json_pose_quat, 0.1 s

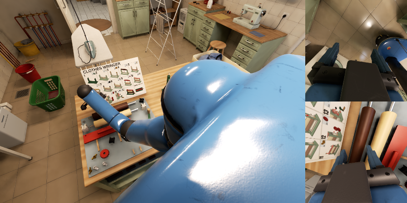R 639 -319 942, 8 -37 -93, -99 8 -11, 58. L 322 669 842, 0 0 -100, 0 -100 0, 94. Base. Head -55 51. Camera 74 -63 1627, 36 -52 -77, -82 -57 0
{"right": {"position": [0.639, -0.319, 0.942], "rotation": [0.098, 0.658, -0.728, 0.166], "gripper": 0.058}, "left": {"position": [0.322, 0.669, 0.842], "rotation": [0.000, -1.000, 0.000, 0.000], "gripper": 0.094}, "base": [0.000, 0.000, 0.000], "head": [-0.961, 0.886]}

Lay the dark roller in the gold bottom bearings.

{"right": {"position": [0.651, -0.304, 0.941], "rotation": [0.091, 0.614, -0.774, 0.127]}, "left": {"position": [0.322, 0.670, 0.842]}}
